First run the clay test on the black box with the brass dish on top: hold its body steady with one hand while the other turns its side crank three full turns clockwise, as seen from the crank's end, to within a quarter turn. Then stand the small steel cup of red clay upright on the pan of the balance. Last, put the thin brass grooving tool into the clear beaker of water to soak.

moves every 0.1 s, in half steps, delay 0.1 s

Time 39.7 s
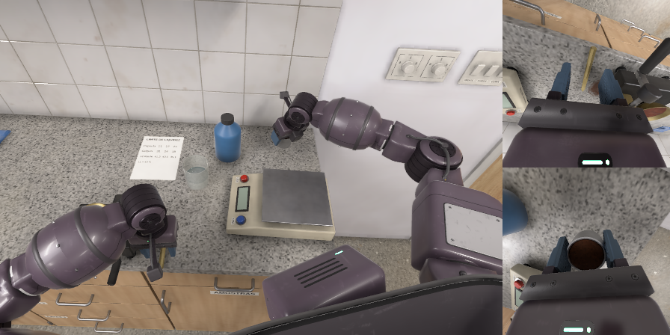C548 R537664432483593533589500546052e620622371 L455667332500600500400500492047e389643282

R505462384e551470479
R505466378e546472479
R505468380e539474480
R507468381e532472481
R505468380e527474483
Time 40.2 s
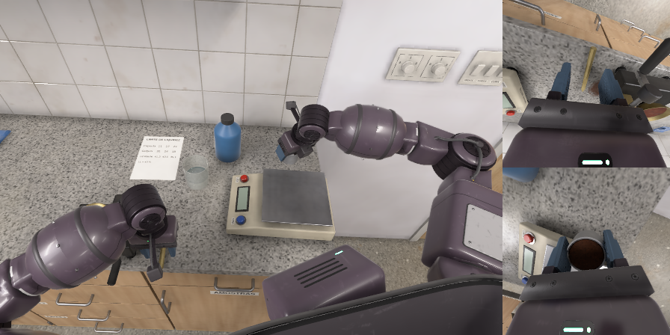C548 R538655403483593534589500546052e631615366 L455667332500600500400500492047e389643282

R505474389e518482488
R504486406499498502500e516484489
R503502429
R500512450
R500524470498500499500
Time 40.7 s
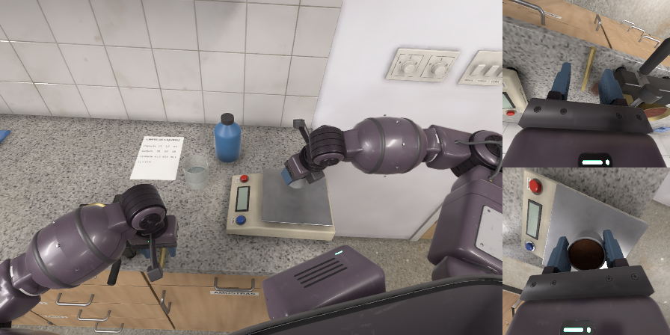C548 R539652379482592534589501547052e634612364 L455667332500600500400500492047e389643282

R499528487
R500522496
R498512499
R500506500
hold
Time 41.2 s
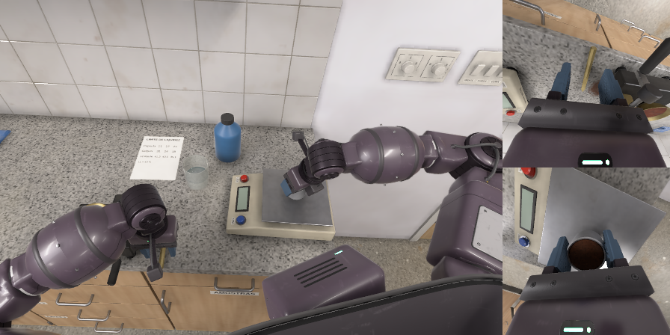C548 R539657376482593533588500547052e634614364 L455667332500600500400500492047e389643282

hold
hold
hold
R501502498
R500506500
R500510500
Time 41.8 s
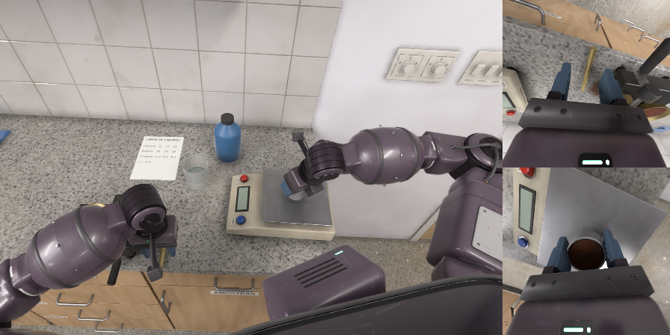C548 R539658376482593533588501547052e634615364 L455667332500600500400500492047e389643282

R500510500
R501508498
R500508500
R500508500
R500510500
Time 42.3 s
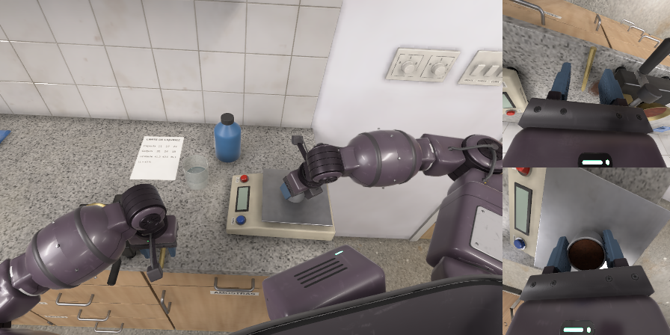C548 R539660376482593533589500547052e634616365 L455667332500600500400500492047e389643282

R500498500
hold
R500498500
hold
hold
hold
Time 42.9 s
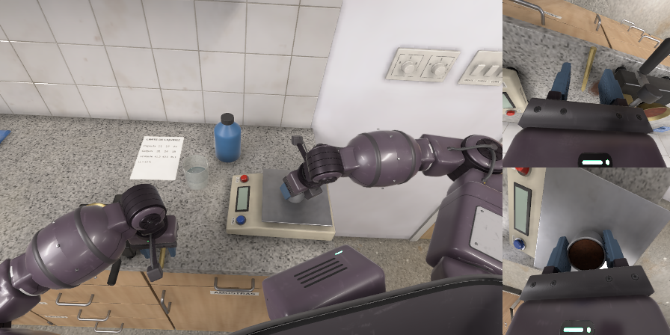C548 R539660376482593533588500547052e634616365 L455667332500600500400500492047e389643283

R500500500500500500534
hold
hold
hold
hold
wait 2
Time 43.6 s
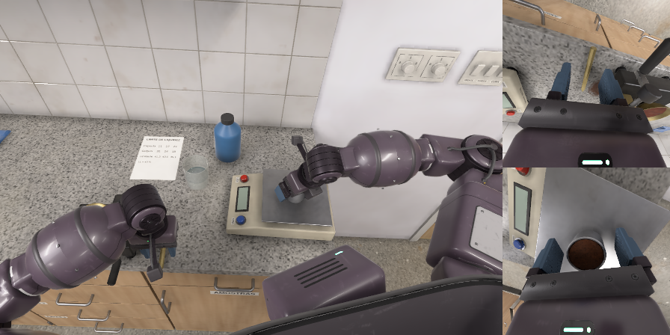C548 R539660376482593533588500547086e634616365 L455667332500600500400500492047e389643282

R501494498 L500504500
R501486498 L497508501e495488491
R502472496 L497516501e494478489
R504458495 L495524502e495482487
R505442493 L493534501
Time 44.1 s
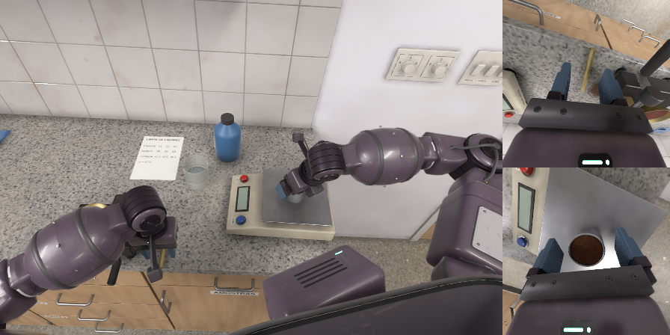C548 R540655376482593533588500547086e635614364 L455670332500600500400500492047e388641281

R503432493500500500508 L490540502
R502434495 L490540502
R502442495 L492534503
R502458496 L495526502
R501472498 L497516501
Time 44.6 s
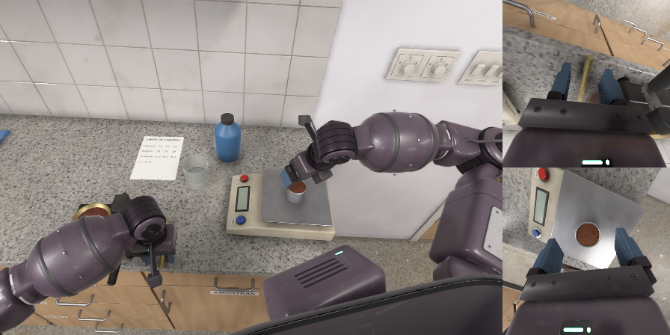C548 R540640374482593533588501547094e635607362 L453679333500600500400500492047e387643278

R500486500 L500508500
hold
R500500500
L500500500
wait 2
L498502499
L499506497
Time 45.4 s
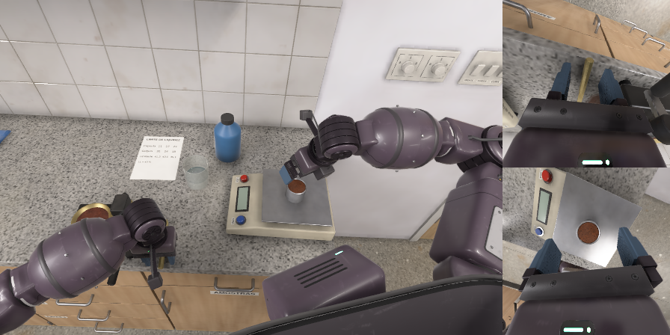C548 R540638374482593533588501547094e635607362 L453680333500600500400500492047e387643278

L499510497500498500492
L499512497
L499512497
L499512497
L500512500
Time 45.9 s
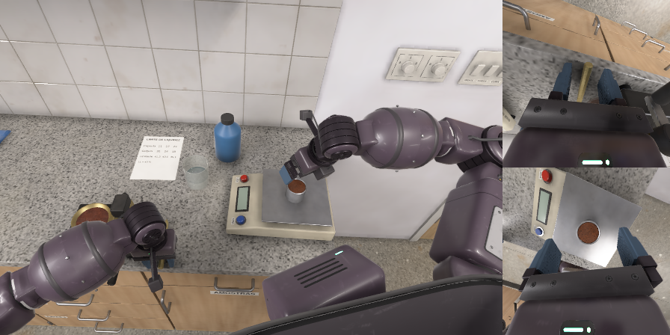C548 R540638374482593533588501547094e635607362 L452683332500600500400500491039e387644276

L500512500501500498497
L500512500
L500510500
L502512501
L500500500
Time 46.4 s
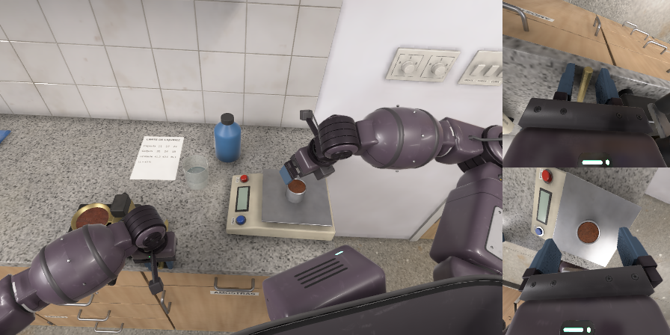C548 R541638374482593533588501547094e635607362 L452685332500600500400500491036e387645276

hold
hold
hold
hold
hold
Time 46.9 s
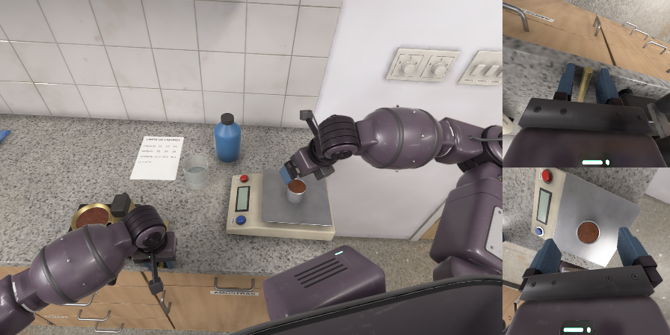C548 R540638374482593533588501547094e635607362 L452685332501600500400501491036e387645276

L502498501500500500492
hold
L500498500
hold
hold
L500500500500500500492
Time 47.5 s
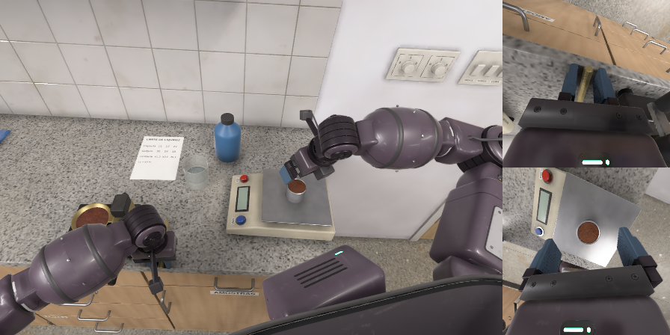C548 R540638374482593533588501547094e635607362 L453685332501600500400501491028e387645276

hold
L500500500500500500492
hold
L500500500500500500495
hold
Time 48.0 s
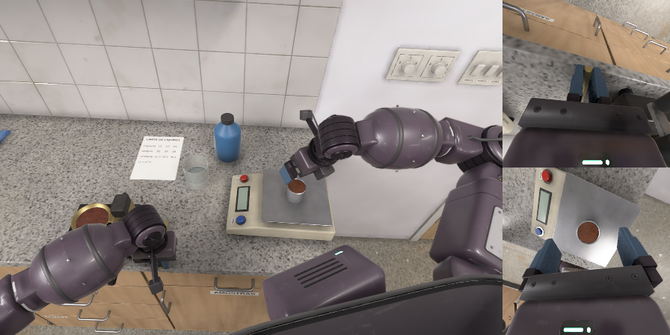C548 R540638374482593533588501547094e635607362 L452685332501600500400501491012e387645276

L500492500500500500495
L500482500
L500464500
L500450500
L500430500
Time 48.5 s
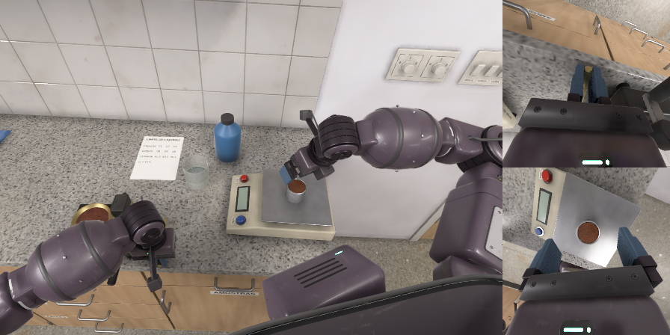C548 R540638374482593533588501547094e635607362 L452678332501600500400501491012e387642277

L500416500
L500410504498502504500e505464524
L501416512496508505500e508456532
L501430522492516509500e514458548
L499442532490524513500e520464559
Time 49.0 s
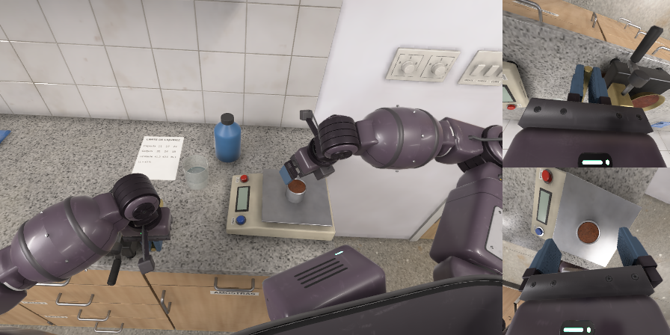C548 R540638374482593533588500547094e635607362 L453658334497600497400497497012e388632283

L499456548485534520500e529476578
L498466558481540522500e535466581
L500476559481542524500e537446571
L500480555484540521500e534428552
L499480552486538522500e535420544
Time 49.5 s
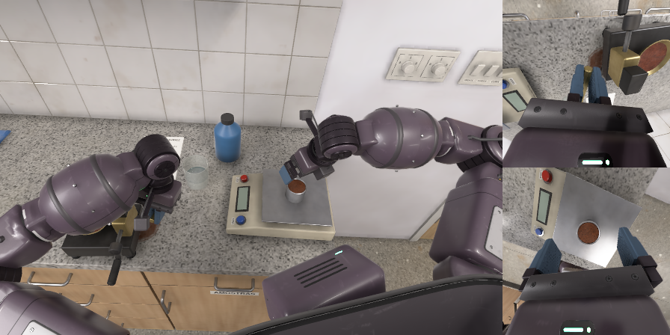C548 R540638374482593533588500547094e635607362 L452650348476596486407482531012e397621301

L497478556484540521500e541418542
L498478560483542523500e550422546
L498476565482544525500e553422543
L500476565482546527500e562428547
L497474571479548528500e563438545
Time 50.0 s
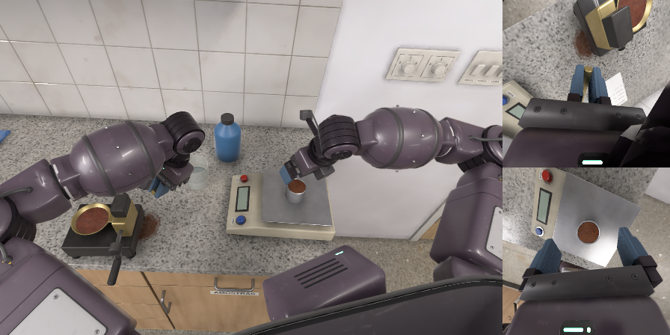C548 R540638374482593533588500547094e635607362 L452644363452586485430472566012e409601312

L499474572479550528500e567442542
L498474574479550528500e571440538
L500472574479550528500e568450534
L501472572480548526500
L503476573480548526500
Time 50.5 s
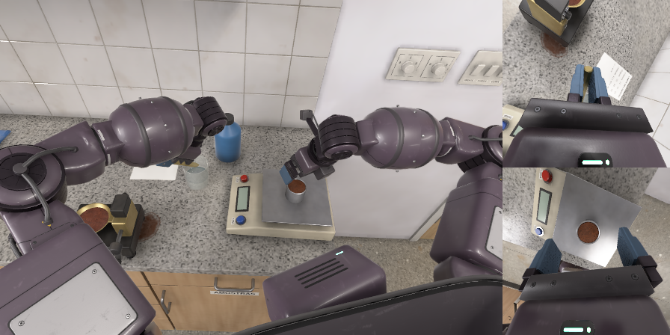C548 R541638374482593533588501547094e635607362 L451637382429570496471476593012e426588321

L502478575480550526500
L504476576479550528500
L504478571480548526500
L503484567481544524500e534492517
L504490556485536520500
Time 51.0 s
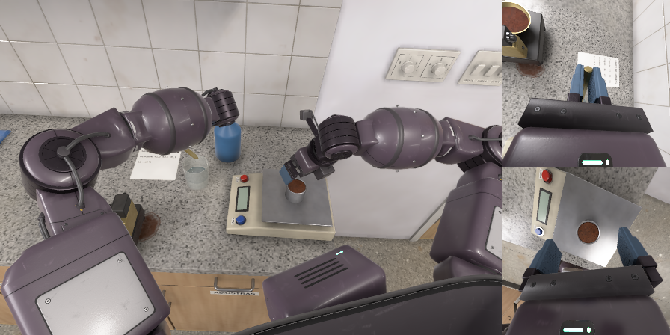C548 R540638374482593533588501547094e635607362 L452631400417553516514493599012e435587327

L503496543489528515500
L502502525492518508500e501512507
L501504513496510505500
hold
L503504503500502500500
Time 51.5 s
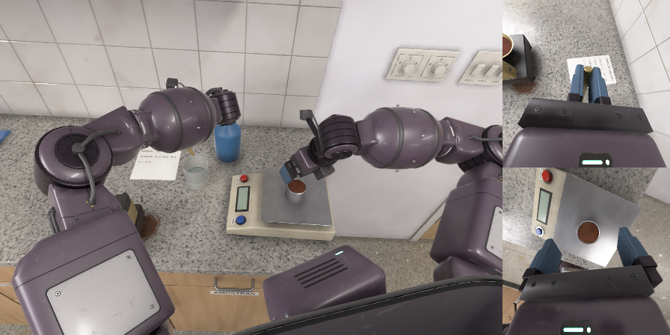C548 R540638374482593533588501547094e635607362 L452631406416548525529500596012e437588329

L502502501
hold
L501500498
L503508499
R500500500 L503518499
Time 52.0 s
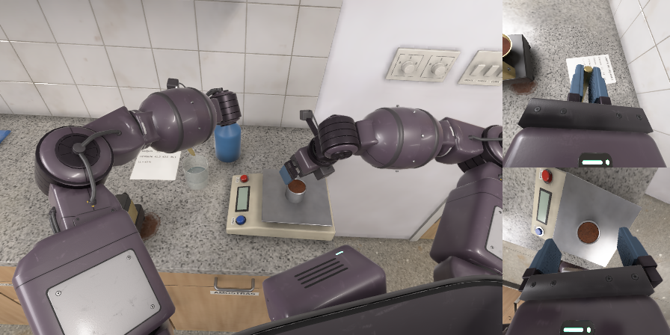C548 R540638374482593533588501547094e635607362 L452631406416548526529500596012e437588329

L505534498
L511548496
L515564496
L516570494
L513568495e508526517
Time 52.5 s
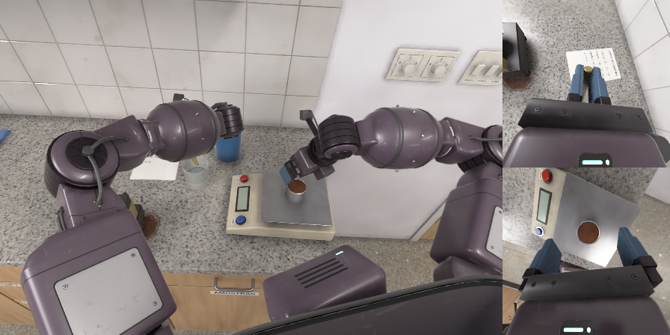C548 R540638374482593533588501547094e635607362 L455644405416548526529500596012e438594333

L511556496
L510540498
L508524497
L503512497
hold
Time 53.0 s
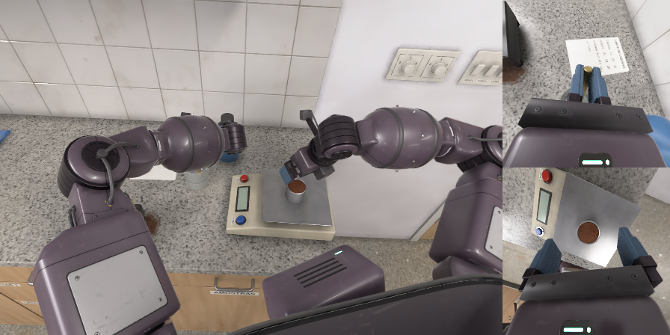C548 R540638374482593533588501547094e635607362 L457654404416548526529500596012e439598335

hold
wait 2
L500504500
L500508500
L500510500500502500500
L500510500
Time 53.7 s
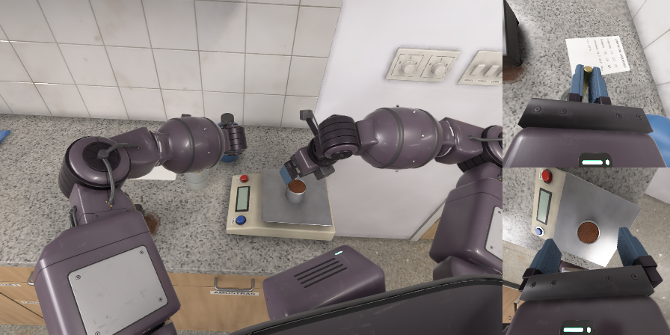C548 R540638374482593533588501547094e635607362 L457655404416548526529500596012e439599335

L500510500
L500510500
L500510500
L500510500
L500510500
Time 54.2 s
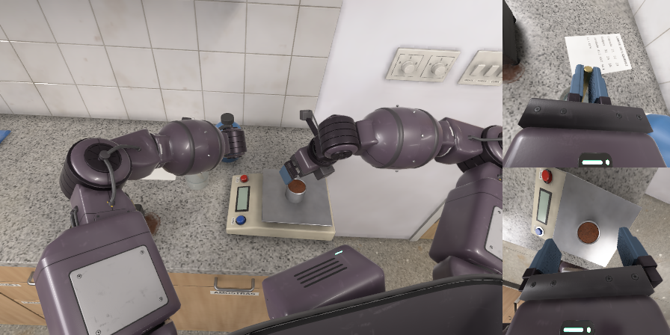C548 R540638374482593533588501547094e635607362 L457658404417548526530500595012e439600336

L500510500
L500500500
hold
hold
hold
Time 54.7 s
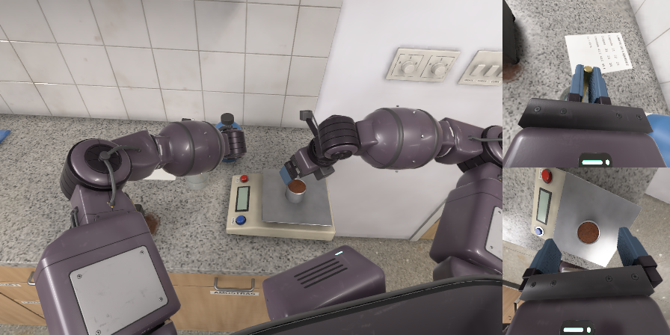C548 R540639374482593533588501547094e635607362 L457658404417549526530500595012e439600336

hold
hold
L495502502498498495500
L490504502498498490522
L492504503
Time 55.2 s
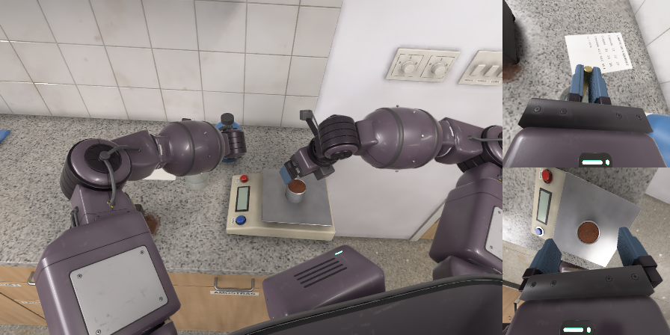C548 R540638374482593533588501547094e635607362 L457658404418551525529500596012e438601335

L497502501500500496500
hold
hold
L500500500
hold
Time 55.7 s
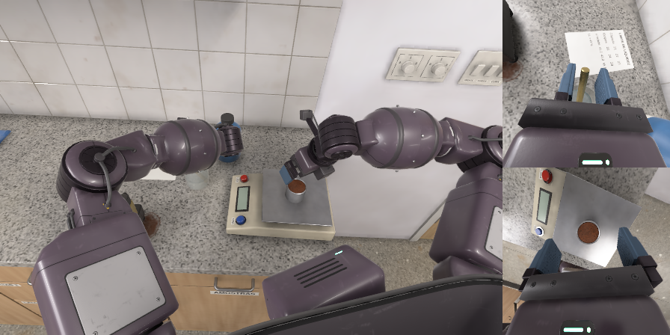C548 R540638374482593533588501547094e635607362 L456659405419553525529499596034e437601335

L505494498
L511486496
L520474494
L530462491500500500540
L536444487500500500540
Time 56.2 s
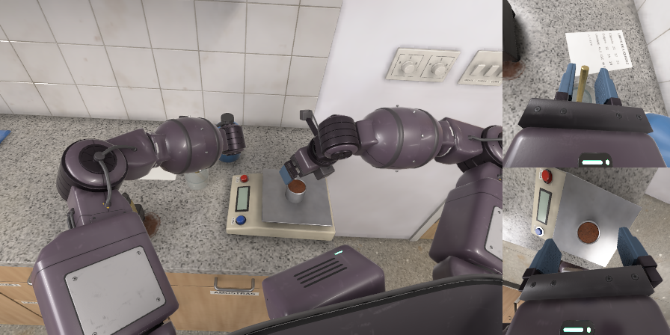C548 R540638374482593533588501547094e635607362 L459655404419553525529499596034e439598335

L539430486500500500540
L533426488500500500540e519458491
L527434492500500500540
L518452495499500502540
L511470496500500500530
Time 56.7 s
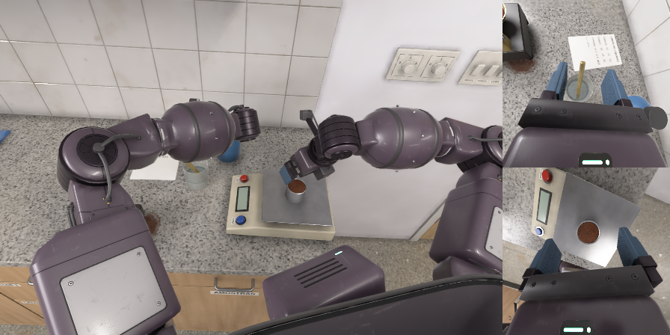C548 R540638374482593533588501547094e635607362 L467638401419553525529499596071e443590333

L505486498
L502494501500500500500
hold
hold
hold
